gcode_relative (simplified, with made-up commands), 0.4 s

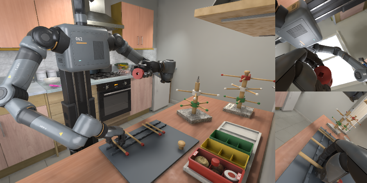R 430 -93 29, 3 18 -98, 15 97 19, 8, tips 17 35 123, 25 59 124, 6 60 125, -13 41 61. L 418 80 350, 25 -95 -17, 93 28 -23, 46, tips 17 -15 123, 26 -77 125, 6 -77 124, -14 -43 56. Base. Camera 872 -457 474, -62 72 -30, 76 65 0

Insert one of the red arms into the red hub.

T1 G91 G1 X-0.8 Y-0.4 Z0.8 A0.0 B0.0 C0.0 S10.0
T1 M100 (thumb) 0.2 -2.1 1.3
T1 M100 (index) 0.0 4.1 1.2
T1 M100 (middle) 0.0 1.2 0.1
T1 M100 (ring) 0.0 -1.0 2.1
T2 G91 G1 X0.0 Y0.0 Z0.0 A0.0 B0.0 C0.0 S30.8
